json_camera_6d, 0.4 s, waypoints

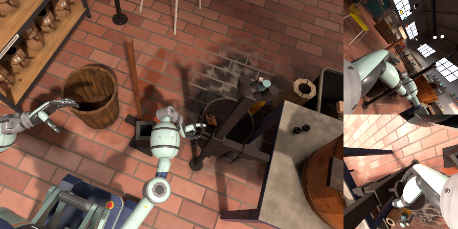R 140 80 1153, 96 2 29, -22 68 70, 41, tips 15 8 125, 15 85 126, 6 44 74, -10 40 66. L -398 8 914, 93 34 -16, -37 86 -36, 96, tips 15 12 123, 21 -106 124, 4 -106 125, -13 -107 122. Camera 1719, 7 -39 -92
{"right": {"position": [0.140, 0.080, 1.153], "rotation": [0.185, 0.733, -0.655, -0.224, 0.680, 0.698], "gripper": 0.041, "thumb": [0.015, 0.008, 0.125], "index": [0.015, 0.085, 0.126], "middle": [0.006, 0.044, 0.074], "ring": [-0.010, 0.040, 0.066]}, "left": {"position": [-0.398, 0.008, 0.914], "rotation": [-0.017, -0.390, -0.921, -0.372, 0.857, -0.357], "gripper": 0.096, "thumb": [0.015, 0.012, 0.123], "index": [0.021, -0.106, 0.124], "middle": [0.004, -0.106, 0.125], "ring": [-0.013, -0.107, 0.122]}}

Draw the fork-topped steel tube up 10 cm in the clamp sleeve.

{"right": {"position": [0.140, 0.080, 1.153], "rotation": [0.184, 0.733, -0.654, -0.225, 0.680, 0.698], "gripper": 0.033, "thumb": [0.015, 0.015, 0.125], "index": [0.015, 0.079, 0.126], "middle": [0.006, 0.044, 0.074], "ring": [-0.010, 0.040, 0.066]}, "left": {"position": [-0.398, 0.008, 0.914], "rotation": [-0.017, -0.389, -0.921, -0.372, 0.858, -0.356], "gripper": 0.096, "thumb": [0.015, 0.012, 0.123], "index": [0.021, -0.106, 0.124], "middle": [0.004, -0.106, 0.125], "ring": [-0.013, -0.107, 0.122]}}
